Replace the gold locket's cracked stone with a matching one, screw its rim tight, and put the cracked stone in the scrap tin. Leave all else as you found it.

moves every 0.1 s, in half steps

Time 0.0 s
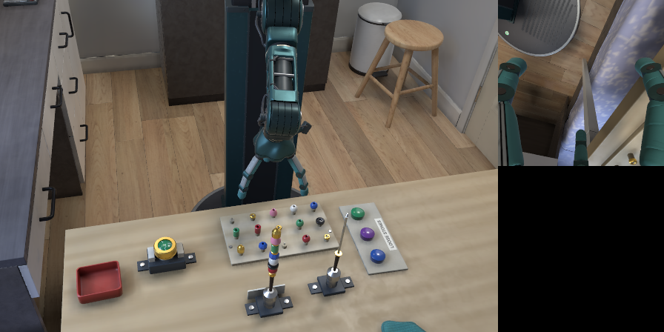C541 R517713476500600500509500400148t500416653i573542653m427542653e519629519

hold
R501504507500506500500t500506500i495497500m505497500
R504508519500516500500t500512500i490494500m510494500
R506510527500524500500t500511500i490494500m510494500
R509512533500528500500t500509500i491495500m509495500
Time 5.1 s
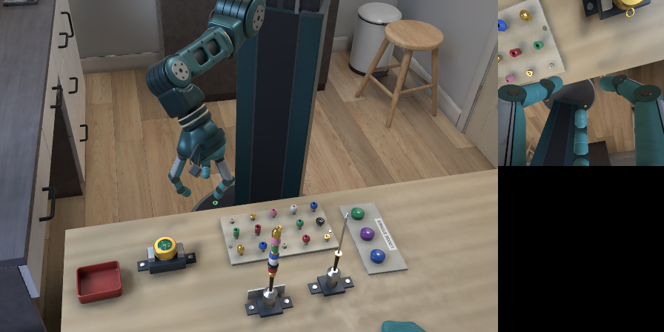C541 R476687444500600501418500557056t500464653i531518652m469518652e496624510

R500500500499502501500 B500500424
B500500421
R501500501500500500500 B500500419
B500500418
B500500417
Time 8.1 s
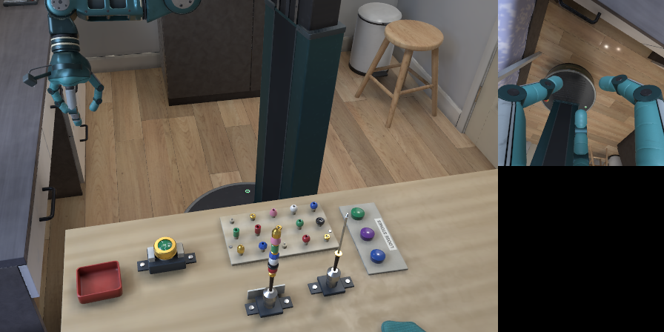C541 R401687501500600500480500598056t500464653i531518652m469518652e461624539

B518501567
B519501572
B520501576
B521502579
B521502581
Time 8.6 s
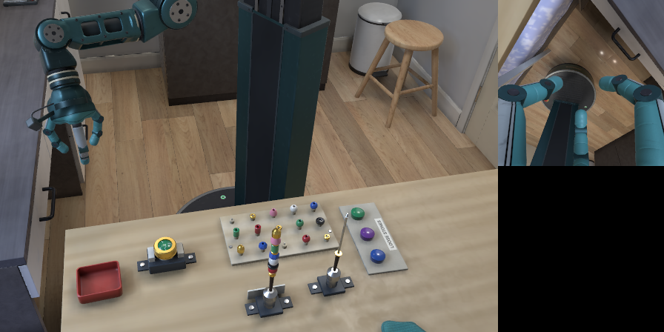C541 R412687466500600500453500588056t500464653i531518652m469518652e459624519

B521502580
B521502579
B521502577
B520502575
B519502572
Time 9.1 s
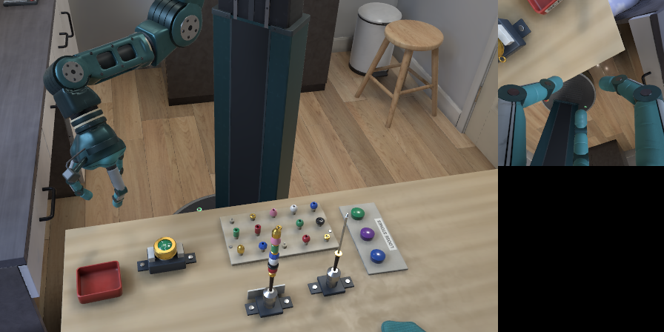C541 R431687437500600500431500572056t500464653i531518652m469518652e463624499

B518501568
B517501562
B515501557
B513501550
B511501543
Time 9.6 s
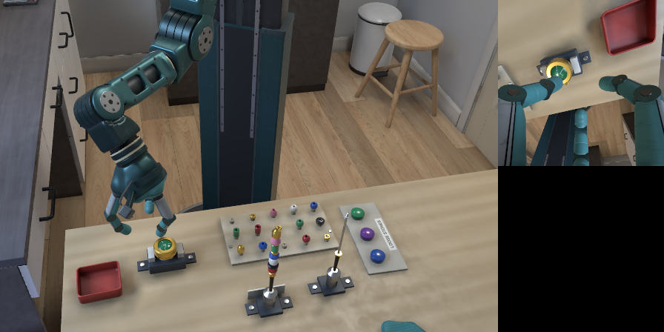C541 R455687415500600500415500553056t500464653i531518652m469518652e470624484

B509501535
R499500501 B507501526
B505501518
R497498503 B502501509
hold
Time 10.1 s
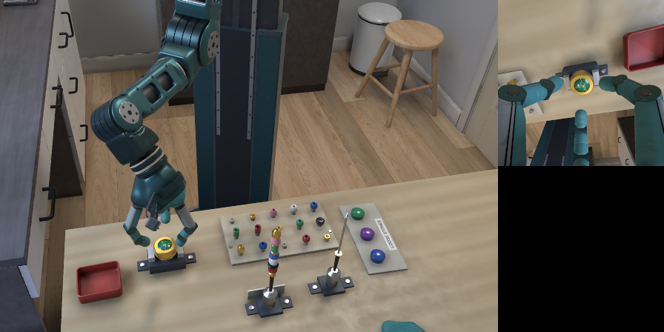C541 R463687411500600500412500547056t500464653i531518652m469518652e474624479

R499500501
hold
hold
hold
B500500500
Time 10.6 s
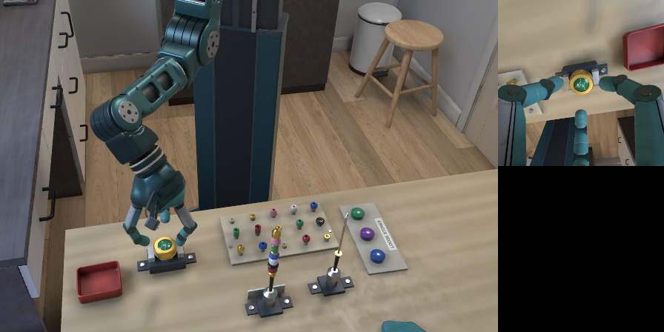C541 R463687411500600500412500547056t500464653i531518652m469518652e473624480

R500498500e500506500
Re501516501
Re501520501
R500502500
R500502500
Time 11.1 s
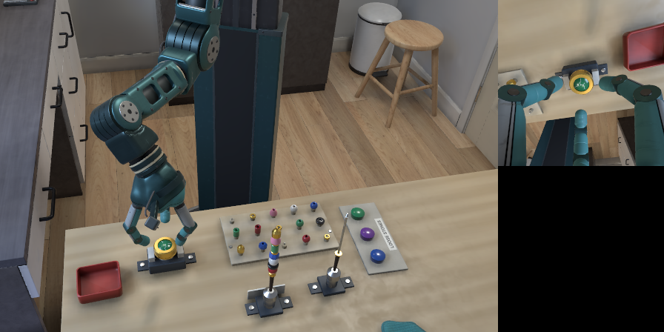C541 R463687411500600500412500547056t500464653i531518652m469518652e474628480

hold
hold
R500512503500516500500
R498524504500532500500
R498528507500536500500
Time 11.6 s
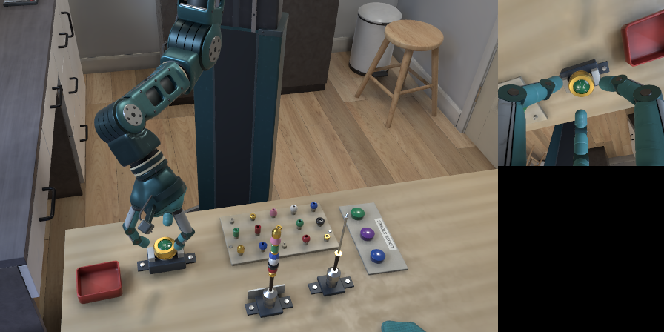C541 R463691411500600500420500560056t500464653i531518652m469518652e474628482

R500528506500534500500
R500530503500520500500
R499528501499506501500
R500522500
R500516500500500500500
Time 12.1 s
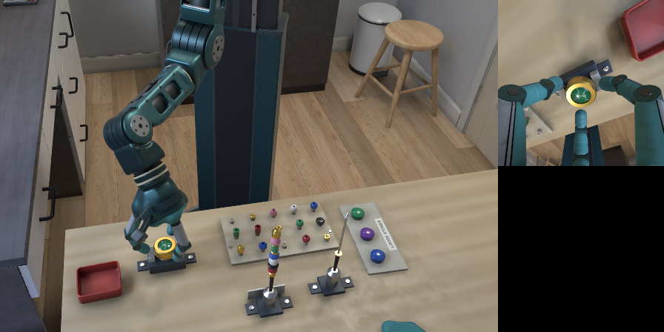C541 R463698412500600500428500569056t500464653i531518652m469518652e476629484

hold
R500502500
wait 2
Rt500503500i498499500m502499500
Rt500509500i493496500m507496500
R500500500500498500500t500509500
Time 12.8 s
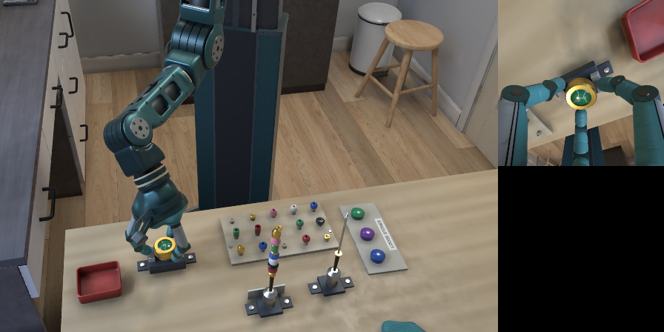C541 R463698412500600500428500569046t500469653i527516652m472516652e475629484

Rt500507498i492495498m508495498
Rt500514494i482490492m518490492
R500500500500498500500t500521490i474485486m527484485
R500498500500490500500t500522490i473485485m528484484
R500498500500478500500
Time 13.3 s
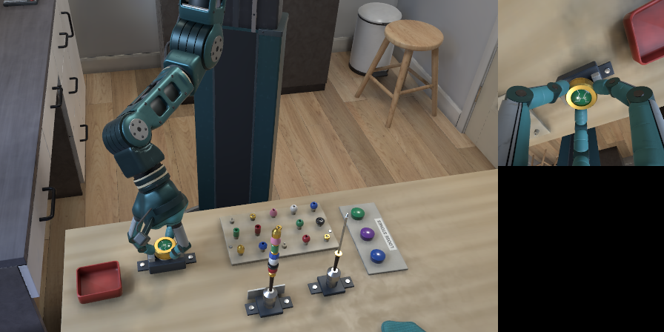C541 R463699412500600500424500565037t500474651i523513651m476514651e475629483

R500498500500460500500m527484485
R499498501500440500500
R497498500500420500500
R497498500500404500500
R497498500500396500500
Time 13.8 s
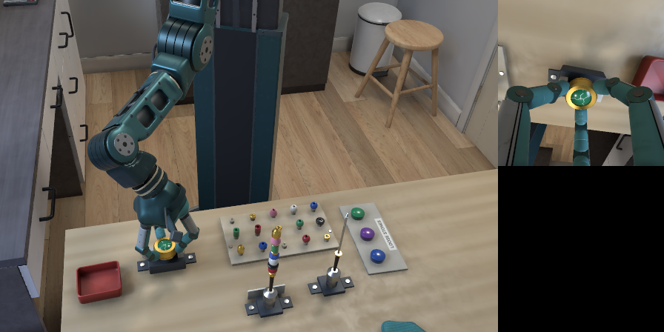C541 R463699412500600500400500500037t500474651i523513651m476514651e471624473

R497498500500396500500
R499498499500396500500
R497498497501396501500e501462436
R497498497501396501500
R497498497501396501500
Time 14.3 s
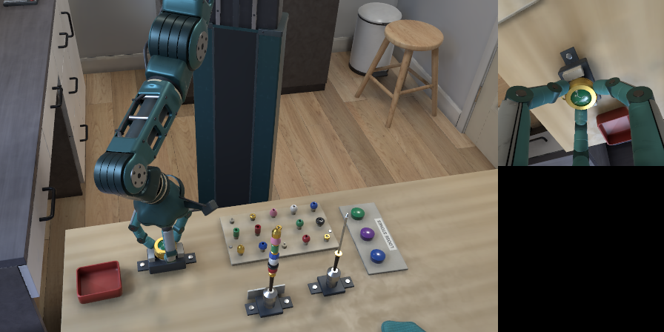C541 R463699412500600500436500423037t500474651i523513651m476514651e470614456

R497498497500396500500
R497498497499396501500
R497498497499396501500
R499498496500396503500
R499498496500396503500
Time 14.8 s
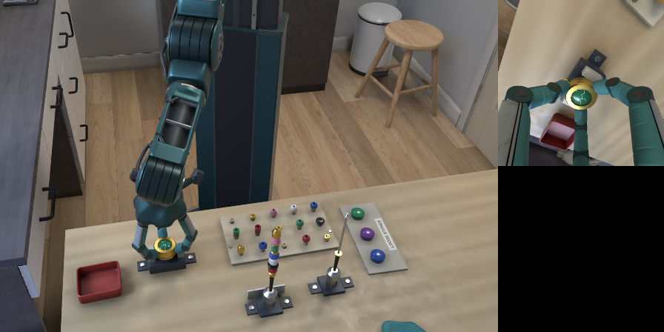C541 R463699412501600500538500407037t500474651i523513651m476514651e477614455

R499498496499396501500
R499498496499394501500
R499498496499394501500
R500498497497396500500
R500498497497396500500
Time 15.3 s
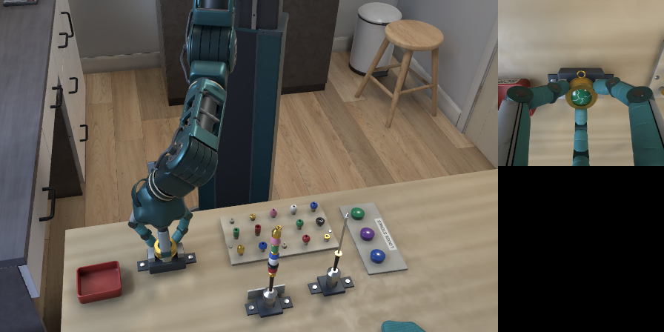C541 R463698412501600501598499481037t500474651i523513651m476514651e484625471

R500498497499396501500
R501498499499396501500
R501498499497398500500
R501498499499400499500
R501498499499406499500
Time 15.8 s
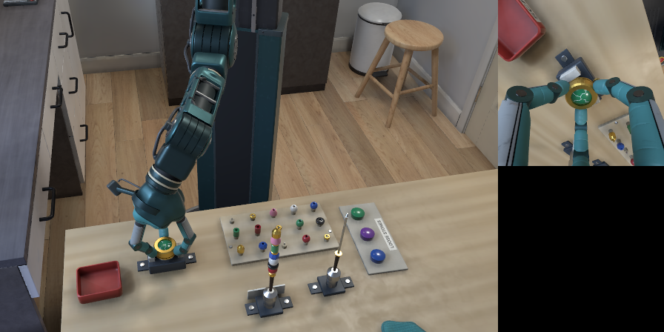C541 R463698412501600501577499564037t500474651i523513651m476514651e484632488

R501498499499418501500
R501498499499438501500
R501498499499458499500
R500498500499478499500
hold
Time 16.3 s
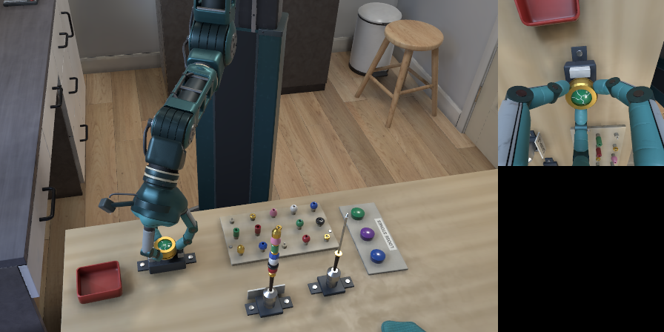C541 R463698412500600500536500593037t500474651i523513651m476514651e483633493

hold
R501496499t500515494i479488490m521487490
R501496499500504500500t500505498i493496497m508496497
R501494499500514500500t500499500i501500500m499500500
R501494499500528500500t500499500
R500496500500550500500t500499500i501500500m499501500
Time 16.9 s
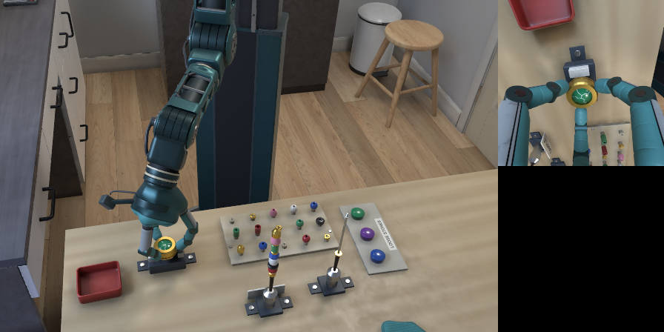C541 R463698412500600500542500591041t500473652i525515652m475515652e483633492

R501500501500570500500t500498500i500500499m498501500
R501502501503588500500t500496500i502501500m497502500
R501502501503602500500i502501500
R499500499500608500500i502501500m499501500
R500500497500608500500t500498500i502501500m499501500
